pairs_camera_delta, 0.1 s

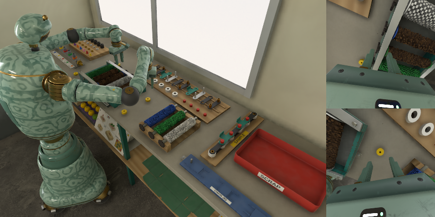R -94 -133 1337, 1 76 65, 100 2 -3, 48. L -303 -328 1570, 2 75 66, -65 51 -56, 36. Base. Camera 888, -2 -75 -66

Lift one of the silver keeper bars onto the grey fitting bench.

R: position x=+0 y=+0 z=+0 | L: position x=+8 y=+16 z=-18 rotation rx=-0.4 ry=+4.8 rz=+4.4 | base forward=+0 left=+0 turn_left=+0.0
